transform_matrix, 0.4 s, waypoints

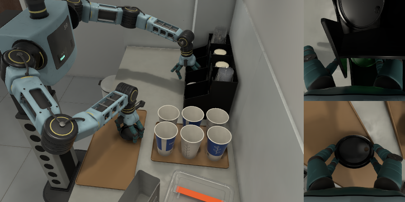R 399 -144 28, 0 0 -100, 82 -57 0, 82, tips 18 -49 131, 19 49 131, -19 48 131, -19 -48 132. L 636 273 49, 15 3 -99, 98 -17 14, 112, tips 18 55 131, 19 -92 115, -19 -40 131, -19 64 131. Base. Camera 591 -845 855, -10 74 -67, 99 13 0
right matrix: 0.569 0.822 0.000 0.399 0.822 -0.569 -0.001 -0.144 -0.001 0.000 -1.000 0.028; gripper: 0.082; thumb: 0.018 -0.049 0.131; index: 0.019 0.049 0.131; middle: -0.019 0.048 0.131; ring: -0.019 -0.048 0.132
left matrix: 0.162 0.976 0.148 0.636 0.985 -0.168 0.026 0.273 0.050 0.141 -0.989 0.049; gripper: 0.112; thumb: 0.018 0.055 0.131; index: 0.019 -0.092 0.115; middle: -0.019 -0.040 0.131; ring: -0.019 0.064 0.131
base: 0.000 0.000 0.000

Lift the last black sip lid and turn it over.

right matrix: 0.570 0.822 -0.003 0.399 0.822 -0.570 -0.001 -0.144 -0.002 -0.002 -1.000 0.088; gripper: 0.067; thumb: 0.018 -0.045 0.132; index: 0.019 0.041 0.132; middle: -0.019 0.040 0.132; ring: -0.019 -0.041 0.132
left matrix: 0.164 0.976 0.141 0.633 0.985 -0.169 0.028 0.273 0.051 0.134 -0.990 0.048; thumb: 0.019 0.056 0.132; ring: -0.019 0.058 0.131
